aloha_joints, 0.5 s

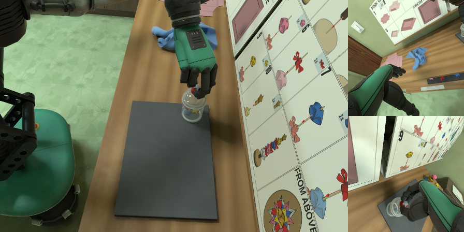R joints 76 42 -77 65 42 -95 108, 597 -402 109, 0 0 -100, 8 -100 0, 14, tips 15 32 124, 24 59 126, 6 62 125, -11 43 56, -22 42 51. L joints 36 3 -43 120 -2 -114 42, 431 -7 208, 0 0 -100, -100 0 0, 96, tips 15 12 123, 21 -106 124, 4 -106 125, -13 -107 122, -28 -104 102. Torso joints 278. Camera 369 -799 538, 26 59 -76, 94 -33 6
[0.630, 0.050, -0.743, 2.102, -0.039, -1.991, 0.727, 1.00, 0.015, 0.012, 0.123, 0.021, -0.106, 0.124, 0.004, -0.106, 0.125, -0.013, -0.107, 0.122, -0.028, -0.104, 0.102, 1.324, 0.731, -1.346, 1.136, 0.729, -1.666, 1.883, 0.14, 0.015, 0.032, 0.124, 0.024, 0.059, 0.126, 0.006, 0.062, 0.125, -0.011, 0.043, 0.056, -0.022, 0.042, 0.051, 0.278]

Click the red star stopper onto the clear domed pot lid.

[0.631, 0.049, -0.743, 2.099, -0.038, -1.990, 0.727, 1.00, 0.015, 0.012, 0.123, 0.021, -0.106, 0.124, 0.004, -0.106, 0.125, -0.013, -0.107, 0.122, -0.028, -0.104, 0.102, 1.311, 0.724, -1.347, 1.122, 0.724, -1.651, 1.886, 0.00, 0.017, 0.048, 0.119, 0.023, 0.051, 0.123, 0.006, 0.054, 0.122, -0.010, 0.043, 0.056, -0.021, 0.041, 0.051, 0.278]
